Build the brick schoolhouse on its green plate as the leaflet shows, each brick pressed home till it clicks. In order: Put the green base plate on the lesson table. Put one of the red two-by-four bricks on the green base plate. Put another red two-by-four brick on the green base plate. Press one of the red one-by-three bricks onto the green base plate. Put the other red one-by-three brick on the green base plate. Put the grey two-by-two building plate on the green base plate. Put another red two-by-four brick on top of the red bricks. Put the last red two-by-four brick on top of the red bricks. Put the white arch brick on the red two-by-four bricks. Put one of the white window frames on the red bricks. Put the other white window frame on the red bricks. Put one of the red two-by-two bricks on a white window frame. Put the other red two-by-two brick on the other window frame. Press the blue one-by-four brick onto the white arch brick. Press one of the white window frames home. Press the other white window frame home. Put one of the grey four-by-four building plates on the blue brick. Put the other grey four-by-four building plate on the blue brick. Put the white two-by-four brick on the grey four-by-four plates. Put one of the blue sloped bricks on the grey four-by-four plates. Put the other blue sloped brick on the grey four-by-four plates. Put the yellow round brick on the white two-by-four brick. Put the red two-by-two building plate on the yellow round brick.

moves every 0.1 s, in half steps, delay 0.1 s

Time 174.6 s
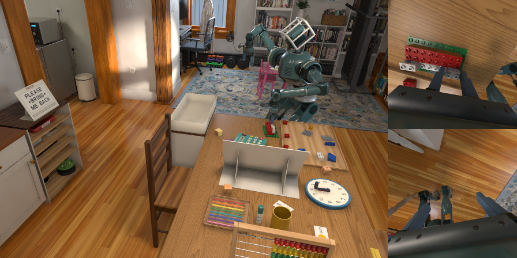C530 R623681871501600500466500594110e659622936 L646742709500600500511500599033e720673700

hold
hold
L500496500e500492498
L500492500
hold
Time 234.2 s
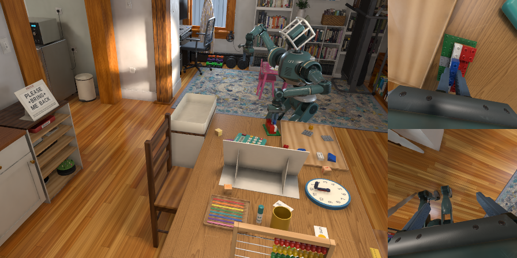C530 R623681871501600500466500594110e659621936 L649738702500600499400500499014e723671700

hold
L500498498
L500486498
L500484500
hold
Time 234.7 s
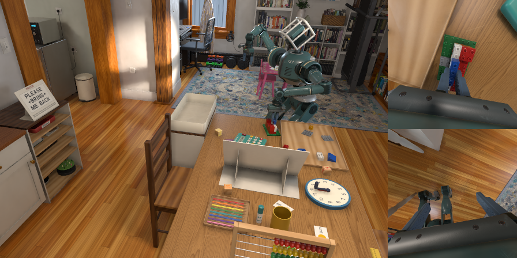C530 R623681870501600500466500594110e659622936 L649736702500600500400500499014e723671700

L500498500
hold
hold
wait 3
L500500500496500499500
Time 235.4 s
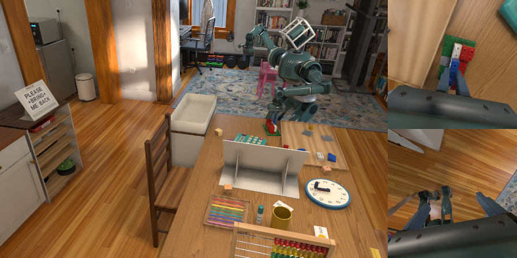C530 R623681871501600500466500594110e659621936 L649736702500600500400500499014e723670700

L500500500492500499500
L500500500492500501500
L500502500492500501500
L500504500
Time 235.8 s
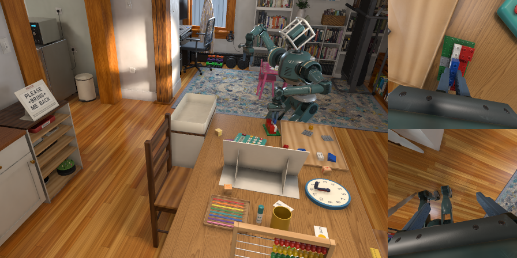C530 R623681871501600500466500594110e659621936 L649736702500600495400499499014e723670700

L500506500
L500508500
L500506500
L500504502
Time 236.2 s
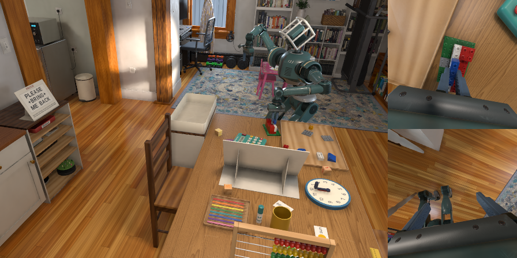C530 R623681871501600500466500594110e659621936 L649737702500600493400500500014e723671700

L499502504
L501500504
L502500502502498500500
L500500500504498501500
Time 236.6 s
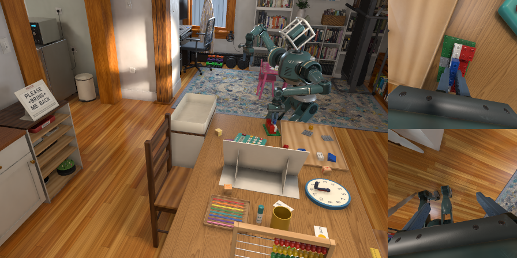C530 R623681871501600500466500594110e659621936 L649737703500600493400500499014e723671700

L500502500504500499500
L500502502504500499500
L500500502504500501500
L500500502504500501500
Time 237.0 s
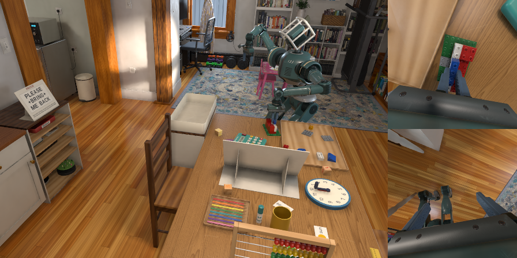C530 R623681871501600500466500594110e659621936 L649738703500600497400500499014e723671700

L500502500506498501500
hold
L500502500504500501500
L502504502504500501500
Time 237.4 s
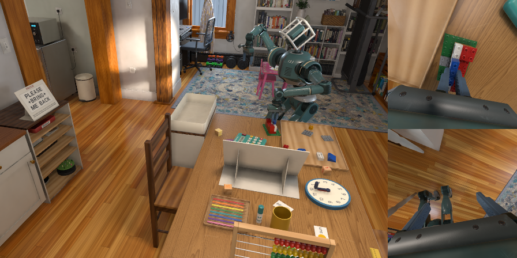C530 R623681871501600500466500594110e659621936 L649738703500600500400500498014e723671700

L502506500504500499500
L502508500
L500510502
hold
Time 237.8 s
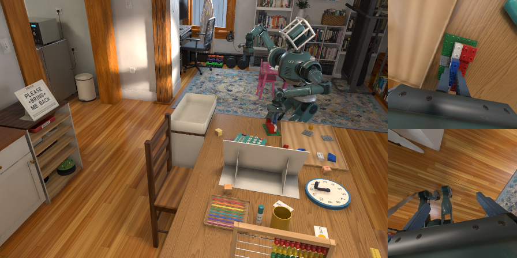C530 R623681871501600500466500594110e659621936 L649738703500600501400500498014e723671700

hold
L502496500
L502484502
L500480502498502500500
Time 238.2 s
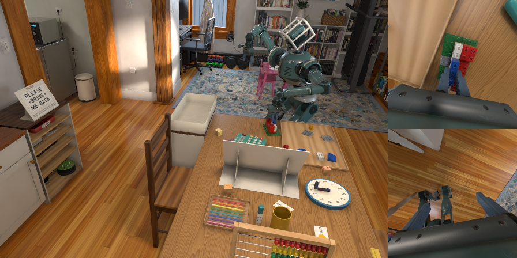C530 R623681871501600500466500594110e659621936 L649737703500600502400500498014e723671700

L498484512496502501500
L498490546
L499496581498500500500
L499498597e477492503
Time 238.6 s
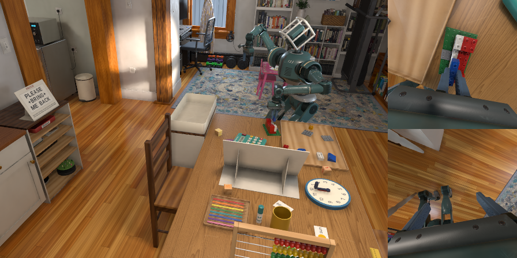C530 R623681871501600500466500594110e659621936 L649734710499600500400499499014e723671700

L498500593e473492503
L499500556e484494502
hold
L500500502
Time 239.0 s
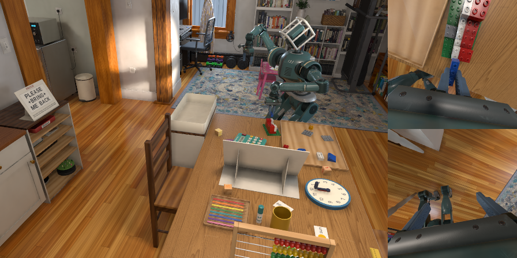C530 R623681871501600500466500594110e659621936 L648734725500600499400500499014e719669700

hold
hold
hold
L501500460
L502502422
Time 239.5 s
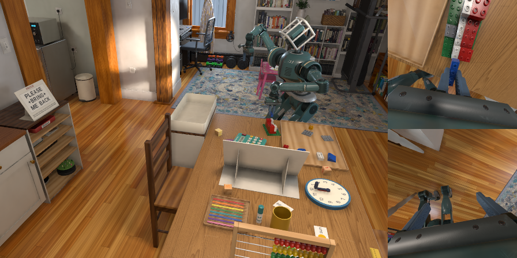C530 R623681871501600500466500594110e659622936 L648734725500600500400500499014e719669700

L503502406
L502502411
L502502440
L502504468
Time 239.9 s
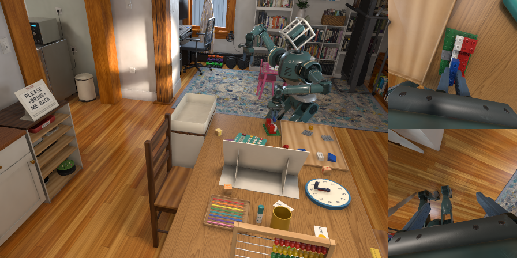C530 R623681871501600500466500594110e659622936 L649735705500600500400500499014e723670700

L500504488
hold
hold
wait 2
L500502500497500504500
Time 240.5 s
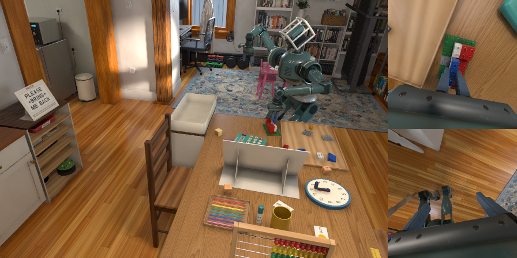C530 R623681871501600500466500594110e659622936 L649735703500600500400500499014e724670700

L500502500493500507500
L500502498491500509500
L500504498491500509500
L500506500
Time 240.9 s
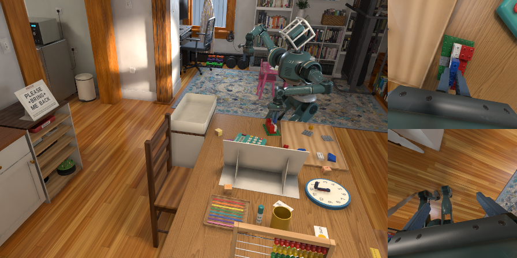C530 R623681871501600500466500594110e659622936 L649735703496600495400496499014e726671700

L502508500
L500508500
L500506502
L499502504500500502500
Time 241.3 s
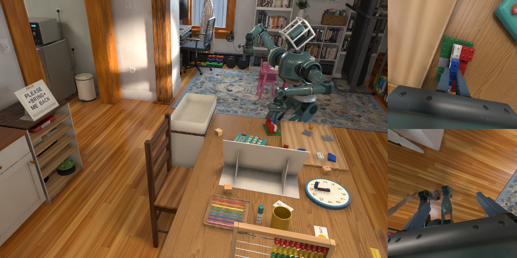C530 R623681871501600500466500594110e659622936 L649737703493600493400493499014e727671700

L499500504
L500500502502498500500
L500502502506498499500
L500502502506500499500
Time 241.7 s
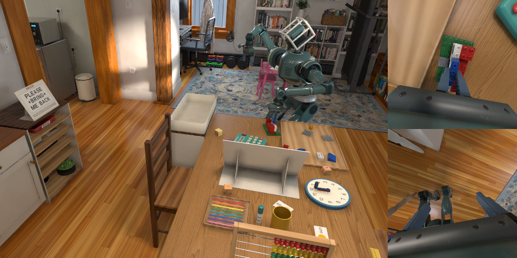C530 R623681871501600500466500594110e659622936 L649737703493600494400493499014e727671700

L500502502506500501500
L500502502506500501500
L502502500506500501500
L502504500504500501500
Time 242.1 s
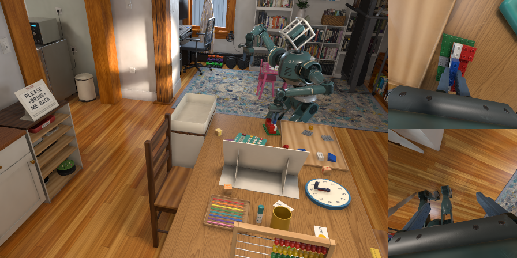C530 R623681871501600500466500594110e659622936 L649738704493600498400493498014e727671700

L500506500504500501500
L500508500
L500508500502500500500
L500508500
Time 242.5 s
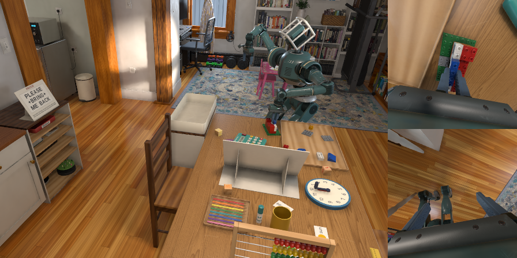C530 R623681871501600500466500594110e659622936 L649739704492600501400492498014e727672700

hold
hold
hold
L500500500501500492500
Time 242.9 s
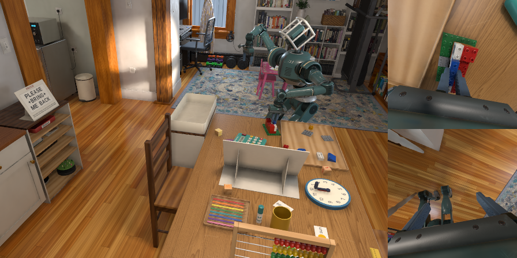C530 R623681871501600500466500594110e659622936 L649740704492600502400492498014e727672700

L498502500500500484500
hold
hold
hold
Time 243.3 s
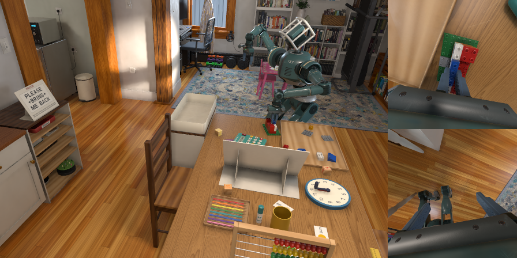C530 R623681871501600500466500594110e659622936 L649740704500600502400500498014e723672700

L498502500501498494500
L496506499501498490500
L498510500499500492500
L500510500
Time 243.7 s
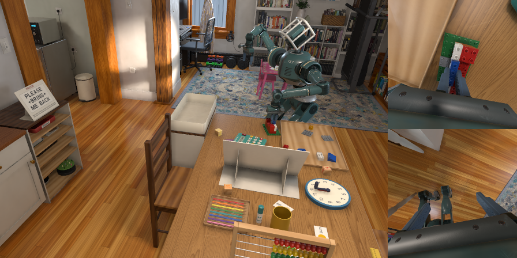C530 R623681871501600500466500594110e659622936 L648741704504600502400504497014e721672700

L500506498500500500500
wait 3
L500506500
hold
hold
L500502500
L500498500
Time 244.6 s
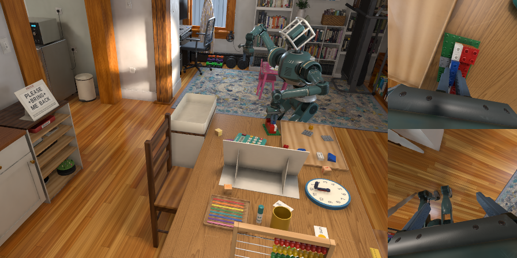C530 R623681871501600500466500594110e659622936 L648741704505600503400505497014e720672700

L502498498
hold
L502502498
L500506500
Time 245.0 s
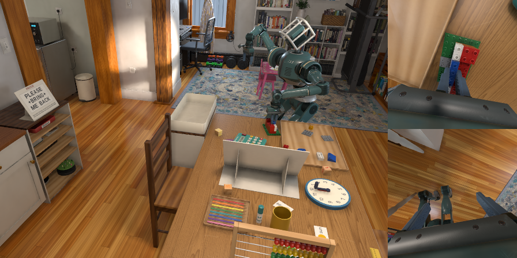C530 R623681871501600500466500594110e659622936 L649741704505600502400505497014e720672700

L500508500
L500512500
L502520500e496500499
L502524500e496498499
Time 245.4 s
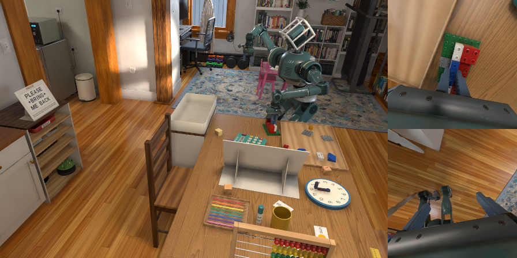C530 R623681871501600500466500594110e659622936 L649742704504600502400504498014e720672700

L502524500
L502526500
hold
hold
hold
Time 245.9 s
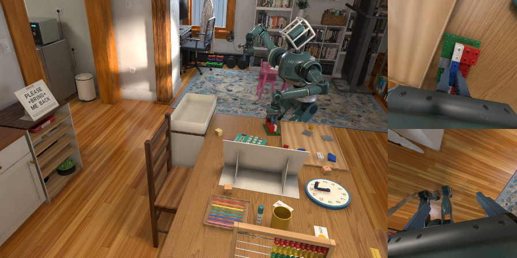C530 R623681871501600500466500594110e659622936 L649742704504600502400504497014e720672700

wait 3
L502512500
L500502500500500498510
L500500500500500500508
hold
hold
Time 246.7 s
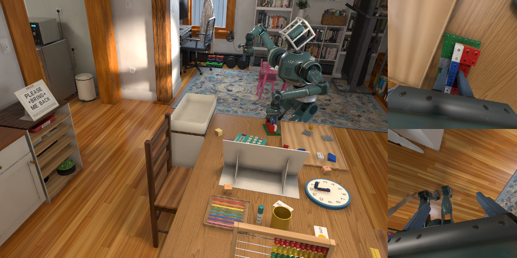C530 R623681871501600500466500594110e659622936 L648743704504600502400504497024e720672700

L500496500
L500488500
L500480500
L500476500
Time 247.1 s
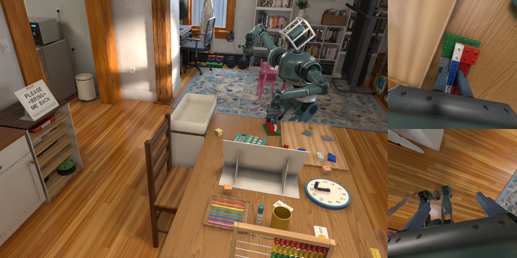C530 R623681871501600500466500594110e659622936 L649741704504600502400504497022e720671700

L500476500
L500484500
hold
hold
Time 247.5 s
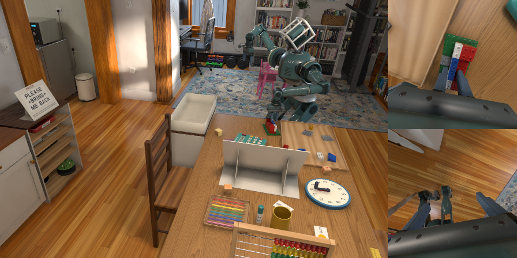C530 R623681871501600500466500594110e659622936 L649737704504600502400504497022e721670700

hold
hold
hold
L498502502
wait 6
L500508498498500502500
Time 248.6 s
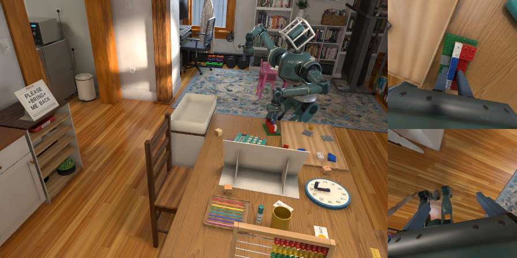C530 R623681871501600500466500594110e659622936 L648737704504600502400504497022e721670700

L500514498497500504500
L500516498497500504500
L498516498497500506500
L498514498
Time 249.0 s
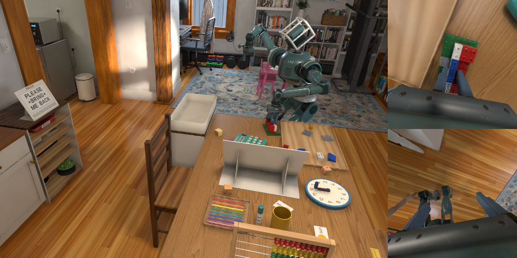C530 R623681871501600500466500594110e659622936 L648740703501600500400502497022e721671700

hold
L500504500
L500502500500500500478
hold
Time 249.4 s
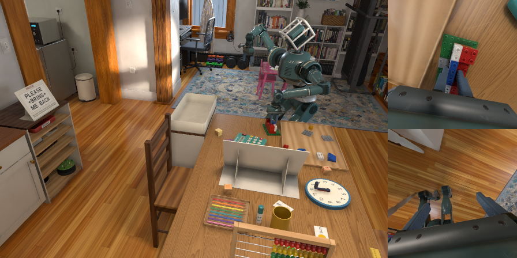C530 R623681871501600500466500594110e659622936 L648741703500600500400500497022e722672700

hold
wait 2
L500496500
L500492500
hold
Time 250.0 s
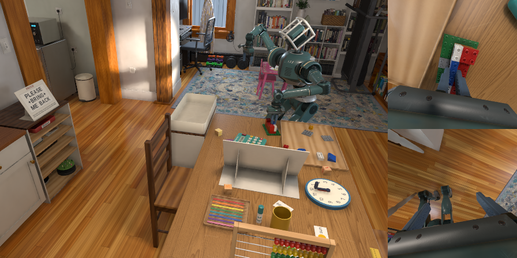C530 R623681871501600500466500594110e659622936 L648741703500600500400500497014e722672700

hold
hold
hold
hold
L500498500
hold
hold
L500498500
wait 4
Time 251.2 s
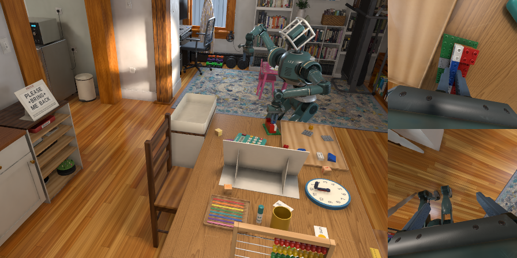C530 R623681871501600500466500594110e659622936 L648740703500600500400500497014e722671700

L500496502503500504500
L499494504505502507500
L500498502503502504500
L500502502
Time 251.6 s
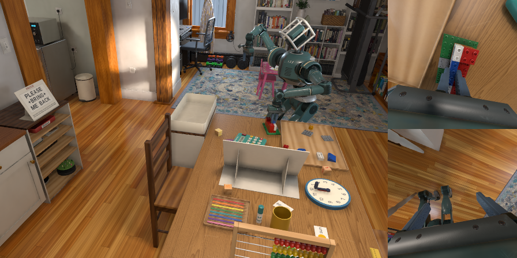C530 R623681871501600500466500594110e659622936 L648739704497600502400497498014e724671700

L500502500
hold
L500500500
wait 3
L500500500
hold
L500500500
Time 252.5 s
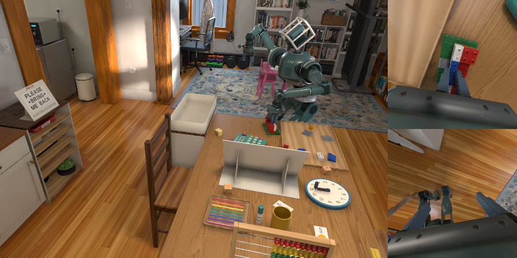C530 R623681871501600500466500594110e659622936 L648740704497600502400497498014e724672700

L500500500
hold
hold
L500500500
L500502500
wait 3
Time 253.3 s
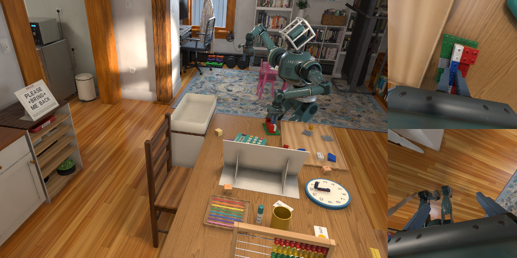C530 R623681871501600500466500594110e659622936 L648741704497600502400497498014e724672700

hold
hold
hold
L500502500
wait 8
L500502500
hold
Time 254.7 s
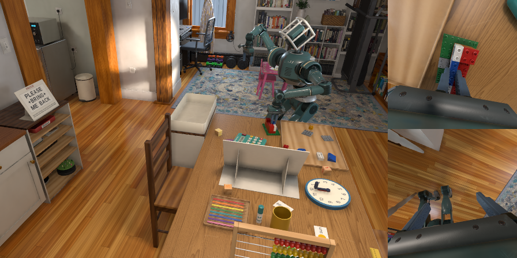C530 R623681871501600500466500594110e659622936 L648741704497600502400497498014e724672700

hold
L500502500
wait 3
L502502500
L502504500
hold
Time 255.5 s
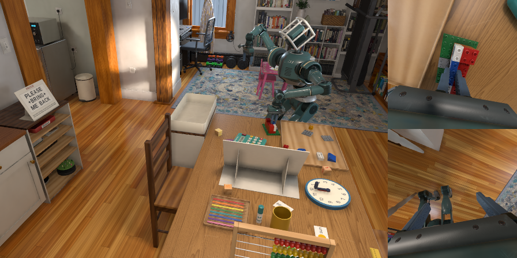C530 R623681871501600500466500594110e659622936 L648741704497600502400497498014e724672700

L500504500
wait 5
L500502500
L500498500
L499498504
L497498506502502500500
L497502504
L500504502
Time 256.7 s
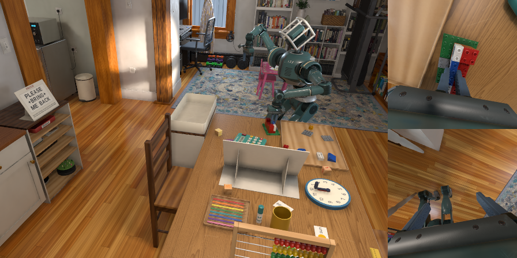C530 R623681871501600500466500594110e659622936 L648741704497600503400497499014e724672700

hold
L500504500
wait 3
L500506500
hold
hold
L500502500
L500498500
L500498502
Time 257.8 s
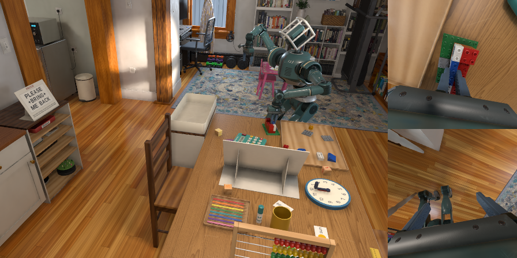C530 R623681871501600500466500594110e659622936 L648741704497600502400497499014e723672700

L499498506500502500500
L499502504
L500504502
L500508500
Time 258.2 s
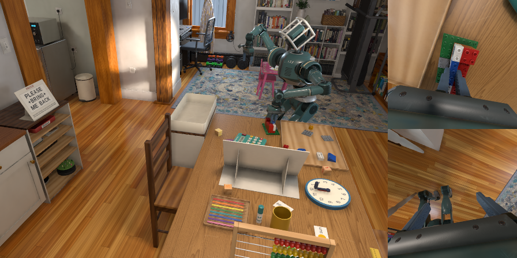C530 R623681871501600500466500594110e659622936 L648741705497600502400497500014e723672700

L500514500
L500522500
L500528500
L500530500
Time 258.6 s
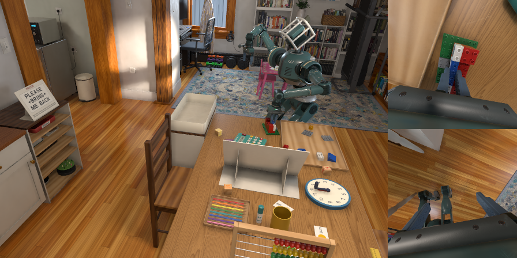C530 R623681871501600500466500594110e659622936 L648741705497600501400497500015e723672700

L500532498
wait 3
L500536500
L500540500
hold
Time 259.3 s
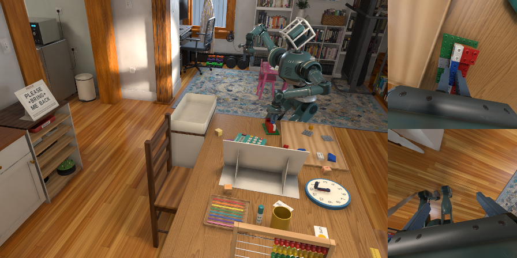C530 R623681871501600500466500594110e659622936 L648741705497600502400497500015e723672700

hold
hold
hold
hold
L500516498
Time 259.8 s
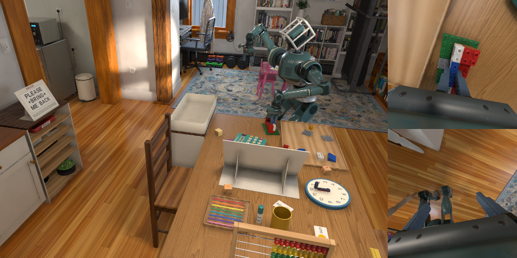C530 R623681871501600500466500594110e659622936 L648743705497600502400497500015e723673700

L500502498
L500496498
L500492500
hold
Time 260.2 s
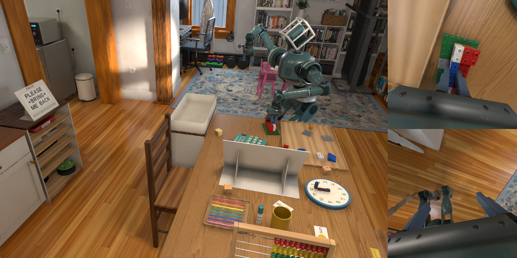C530 R623681871501600500466500594110e659622936 L648742705497600502400497500015e723673700

hold
hold
L500504500
L500506500
L500506500
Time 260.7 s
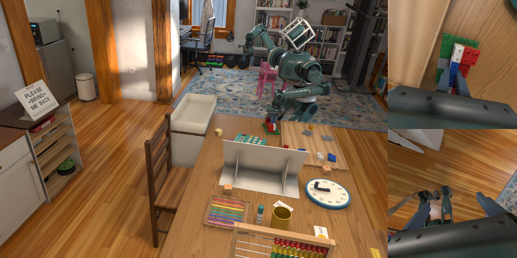C530 R623681871501600500466500594110e659622936 L648742705497600502400497500015e723673700

L500504500500500500510
L500504500500500500508
hold
hold
